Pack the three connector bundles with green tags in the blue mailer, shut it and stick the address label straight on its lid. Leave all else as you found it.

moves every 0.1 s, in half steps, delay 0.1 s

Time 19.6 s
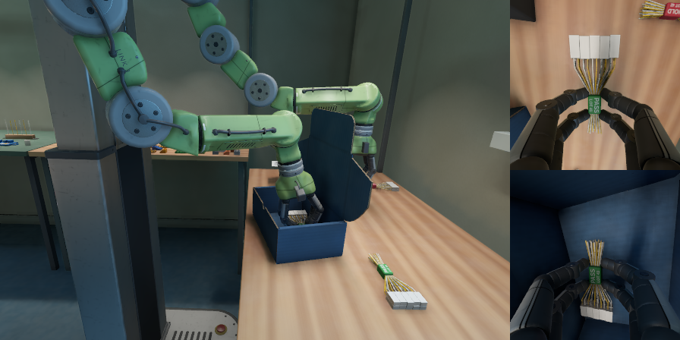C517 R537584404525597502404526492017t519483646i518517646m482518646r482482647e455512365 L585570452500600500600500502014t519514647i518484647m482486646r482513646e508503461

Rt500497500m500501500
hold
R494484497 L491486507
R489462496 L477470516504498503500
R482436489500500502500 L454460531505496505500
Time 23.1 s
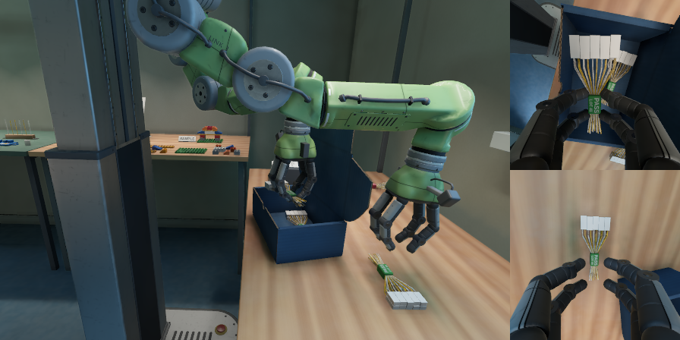C517 R575569365486599499401486491026t519479646i518521646m482521646r482479647e507497367 L528561402498600500593502535013t518514646i518484646m482486646r482513646e473506455

R498498502 Le497460504
Le497460504
Le497460504
Le497460504
Le497460504
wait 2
R496518501500504500500t500496500i500504500m500504500r500495500 L498522502
R496540501500508500500m500505500 L498548502
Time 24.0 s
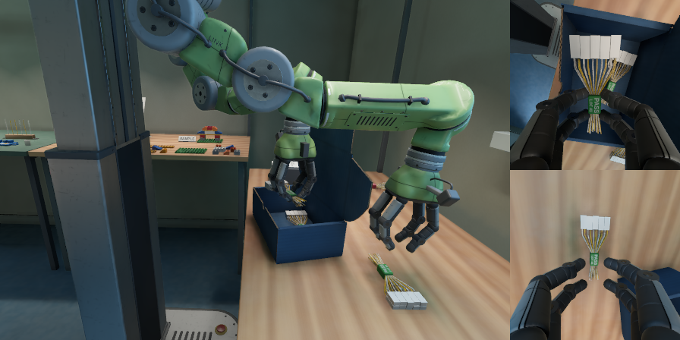C517 R575569365486599499401486491026t519479646i518521646m482521646r482479647e507497367 L528561402498600500593502535013t518514646i518484646m482486646r482513646e473506455

R494556501500512500500m500504500 L498568502498498498500
R496560501500512498500 L500576500t500488495i500517493m500514494r500487495
R496554501 L498572502t500486494i500519492m500516493r500485494
R498540500 L498560502t500485493i500521491m500518492r500483493
R498522500 L498544502
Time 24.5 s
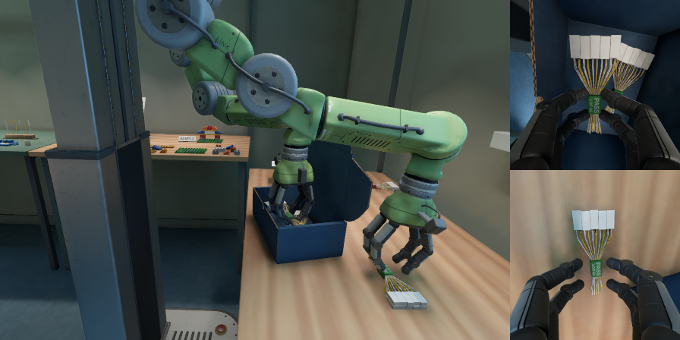C517 R574582365486599500401486499034t519475646i518525646m482525646r482475647e509499367 L528578402499600499593502536013t518514646i518484646m482486646r482513646e473509455

L498530500
L496516501
L498506502
hold
hold
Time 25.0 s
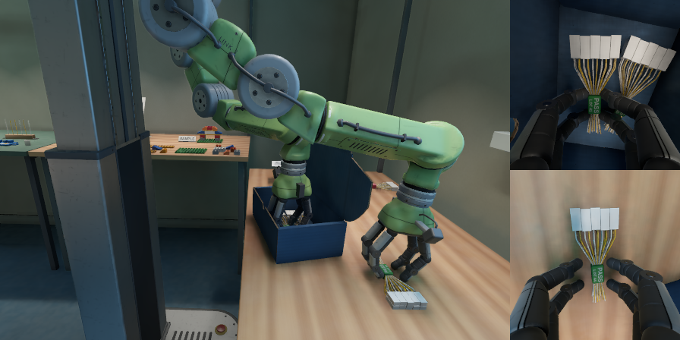C517 R574586365486599500401486499034t519475646i518525646m482525646r482475646e509499366 L527585402499600499593501536013t518513646i518484646m482486646r482512646e473511455

hold
hold
Rt500504500i500495500m500495500r500505500 Lt500492497i500511496m500510497r500492497
Rt500510500i500490500m500489500r500511500 Lt500499500i500501500m500501500r500499500
Rt500511500i500489500m500488500r500512500 Lt500501500i500499500m500499500r500501500
Rm500492500r500508500 Lt500501500i500499500m500499500r500501500
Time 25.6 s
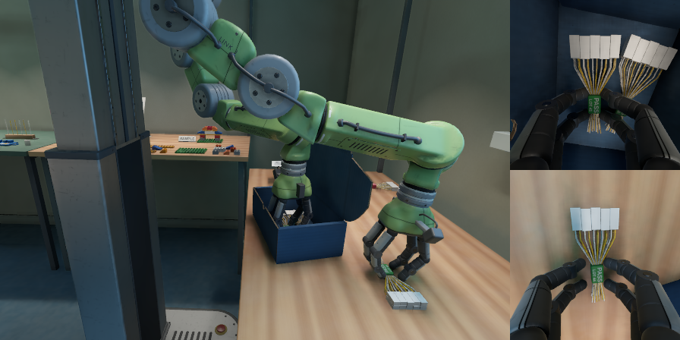C517 R574585365486599500401486499021t519482646i518519646m482519647r482481647e509499366 L528585402499600499593501536015t518515647i518483647m482485647r482514647e473511455

Rt500503499i500495498m500495498r500506498 Lt500502499i500499499m500498499r500502499
Rt500507497i500487495m500488495r500512495 Lt500503499i500498499m500498499r500503499
Rt500512494i500480491m500482491r500518491 Lt500505500i500496500m500496500r500507500
Ri500481492 Li500497500
Ri500482492m500484493 Lr500504501
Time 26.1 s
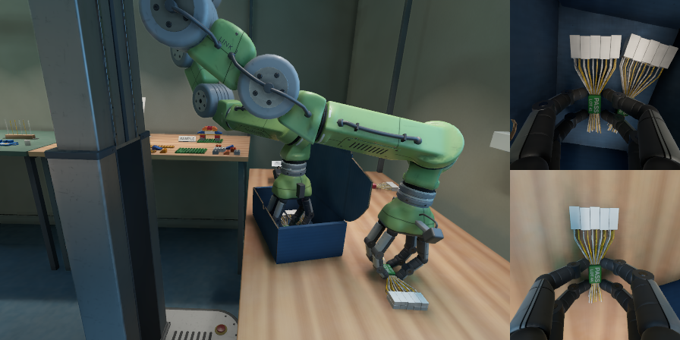C517 R574585365486599500401486499013t519486646i518515646m482514645r482486646e509499366 L528585402499600499593501536024t518519646i518480646m482481646r482519646e473511455

Rr500516493
R505494495502500502500 L499488504500502498500m500499500
R517484481505498507500 L501468508501504492500
R509478459509496510500 L503448517505508485500
R481476434512494514500 L503430529508514475500
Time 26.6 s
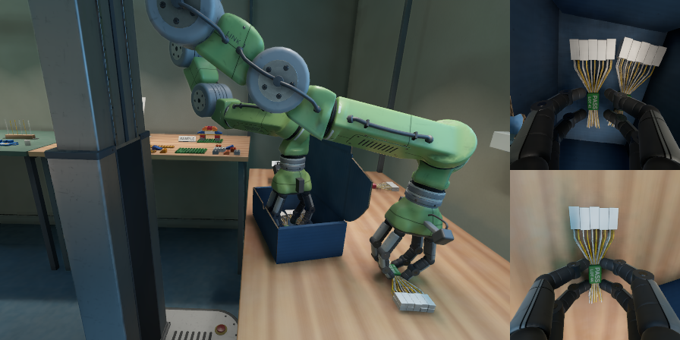C517 R576584362483599502401483498013t519486645i518515646m482514645r482486646e513497365 L528581403503600500594498534026t518521646i518479646m482479647r482521647e472510456

R445476428512494514500 L497420542509516473500
R419468438509494510500 L486418557508516475500
R403464459505494505500 L476426569507512483500
R398456477504494503500 L464440581503508494500
R401452497502492500500 L457458588501504506500
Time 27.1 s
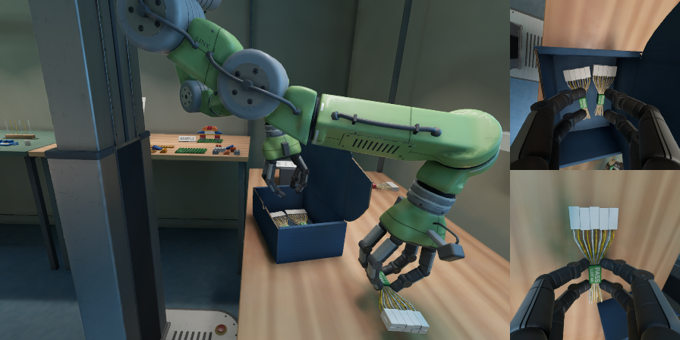C517 R559576347475596509403476491013t519486645i518515646m482514645r482486646e504499358 L526562416522597504595478522026t518521646i518479646m482479647r482521647e460509468

R406448517498492498500 L452474593497500518500
R412446538497494495500 L453486596496496522500
R424446556497494493500 L455490598496496522500
R437450574495494491500 L459488597499498518500
R450454589496492489500 L463484597500500512500
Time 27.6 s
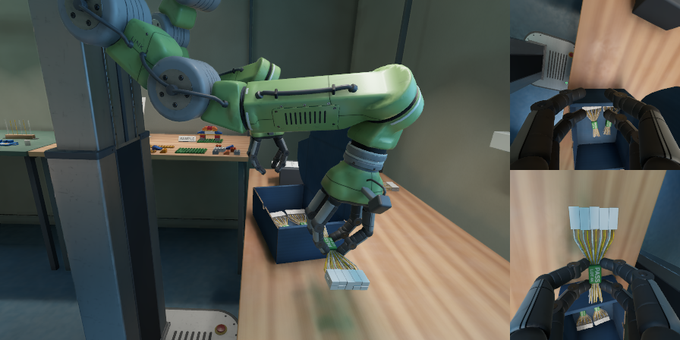C517 R537562355481598506403482485013t519486645i518515646m482514645r482486646e476501364 L514556441507600500597493523026t518521646i518479646m482479647r482521647e444504477

R465464600496494489500 L469484586501500508500
R476476605496494489500 L472488568499500508500
R485488611496494489500 L482494544
R493498612498496489500 L493498519
R499508613500496488500
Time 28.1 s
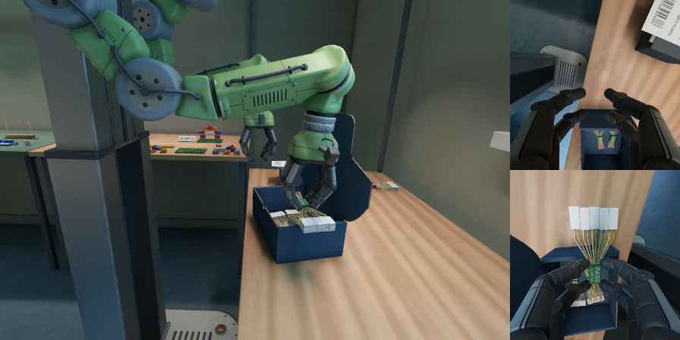C517 R531556381491600500402491481013t519486645i518515646m482514645r482486646e461502368 L507553458501600499597499523026t518521646i518479646m482479647r482521647e432500471

R499518611500496488500
R500522597502496490500
R499522577501498492500
R500518551
R498508524
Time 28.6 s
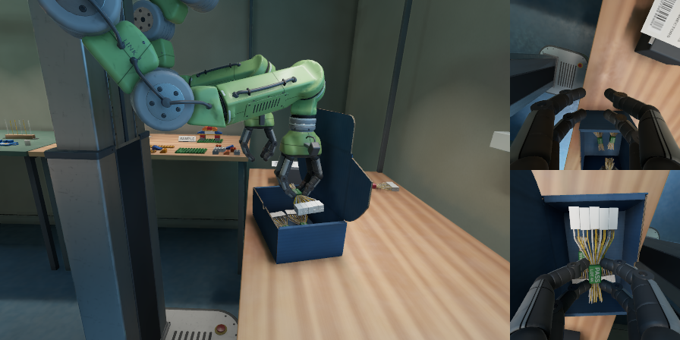C517 R531561405499600499403499478013t519486645i518515646m482514645r482486646e464506369 L507553458501600499597499523026t518521646i518479646m482479647r482521647e432500471

hold
hold
R500500500
hold
hold
L500500502
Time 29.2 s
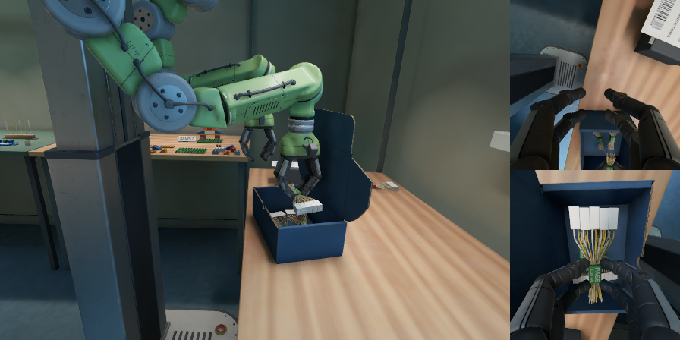C517 R531561407500600500402500478013t519486645i518515646m482514645r482486646e464507370 L507553458501600499597499523026t518521646i518479646m482479647r482521647e432500471

L502500502
L500500500
hold
hold
R498518500i500482492m500485494
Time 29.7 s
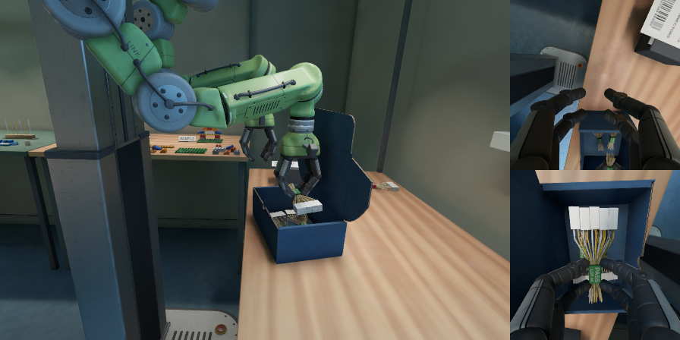C517 R531561407500600500402500478013t519486645i518515646m482514645r482486646e464507370 L508553458501600499597499523026t518521646i518479646m482479647r482521647e432500471

R500540498500498498500
R500560498
R500568498
R500560498
R500548498
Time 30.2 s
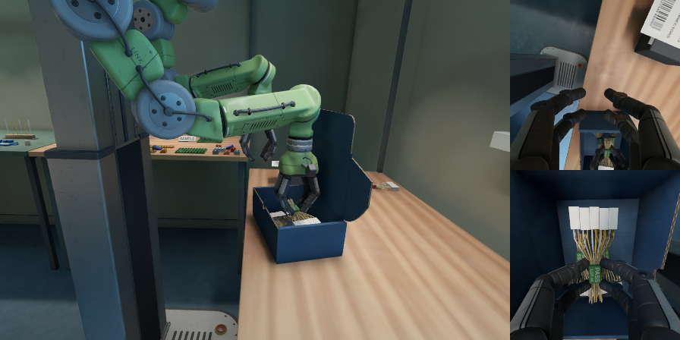C517 R531574406500600500403500477013t519486645i518515646m482514645r482486646e464510370 L508553458501600499597499523026t518521646i518479646m482479647r482521647e432500471

R500534500
R498526500
R498514500
hold
hold
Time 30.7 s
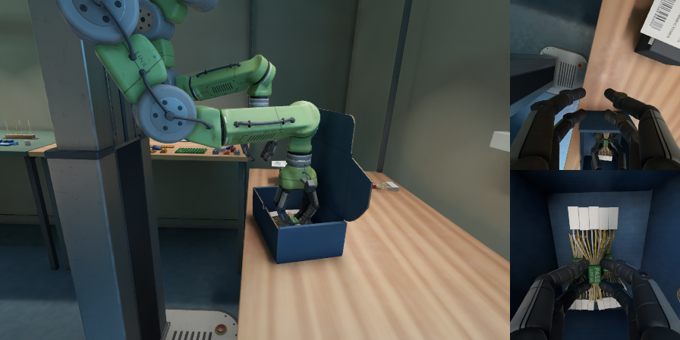C517 R532581406500600500403500477013t519485645i518514645m482513645r482486646e464511370 L508553458501600499597499523026t518521646i518479646m482479647r482521647e432500471

Rt500509496i500487495m500489496r500512495
Rt500503499i500495499m500496499r500504499
R500500500502500500500t500499500i500501500m500501500r500499500
Rt500499500i500501500
Rt500499500i500502500m500502500r500499500
R498500500t500498500i500502500m500502500r500498500
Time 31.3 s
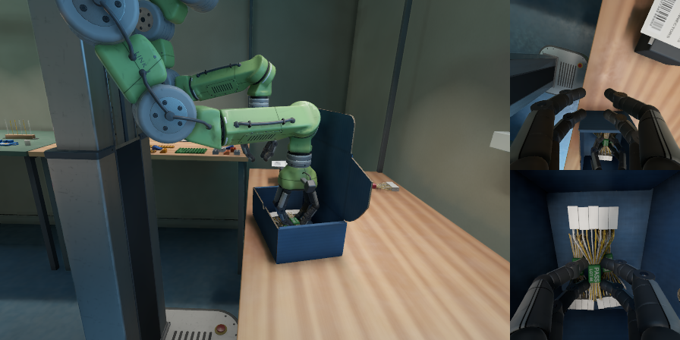C517 R532581406500600500403500477017t519483646i518516646m482515646r482484646e464511370 L508553458501600499597499523026t518521646i518479646m482479647r482521647e432500471

Ri500502500m500503500
Rm500503500r500497500
R500494500t500499500i500502500m500503500r500497500 L502500502502500502500
R496476497t500498500 L509508510506502503500
R493452491501500496500i500502501m500502501 L518516523510504504500
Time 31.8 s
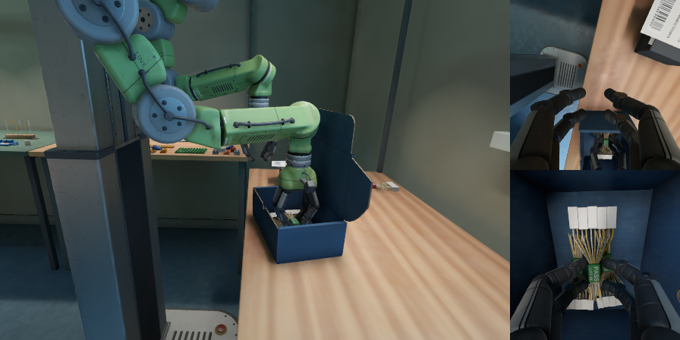C517 R531581406500600501403500477021t519481646i518519646m482518646r482481646e464511370 L508553458500600500597500523026t518521646i518479646m482479647r482521647e432500471

R486428477500500490500 L526524541515504505500
R480414462501500482500r500499500 L535526555519504505500e541526487
R491420446501500472500m500501500e429478466 L552518551515504505500e560530484
R505432434498500465500t500500501 L568502544
R516442428498502463500 L564486543492498497500
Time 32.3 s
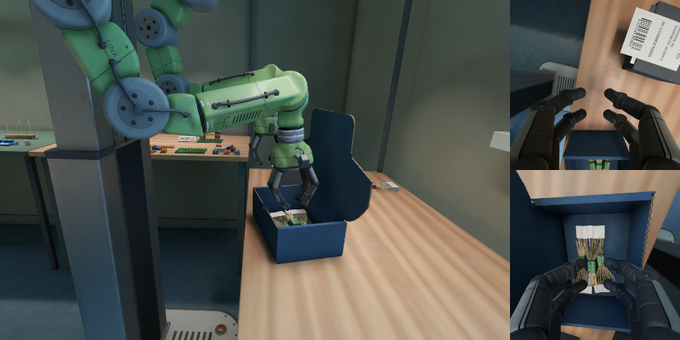C517 R529564399513599502404513477025t519479646i518521647m482521647r482480646e452508364 L516559469496599511598502519026t518521646i518479646m482479647r482521647e442506468

R518450428498502463500 L545476548483496493500
R514460442497500469500 L519474544483494493500
R505472456498500477500 L500476535487496494500
R500484476498500488500 L493484519
hold
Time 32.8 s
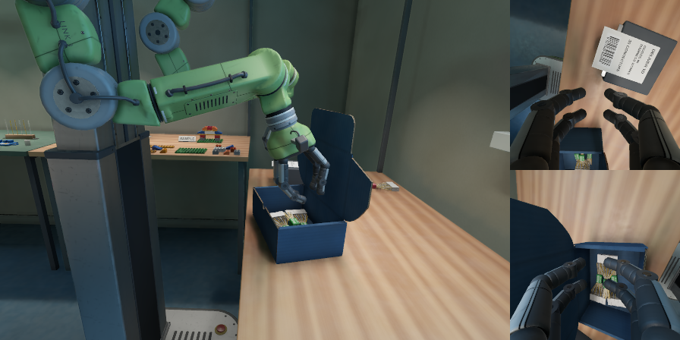C517 R534552383540592501411539477025t519479647i518521647m482521647r482479646e436504360 L526554480500600500597500522026t518521646i518479646m482479647r482521647e452506464

hold
hold
hold
hold
R500502500
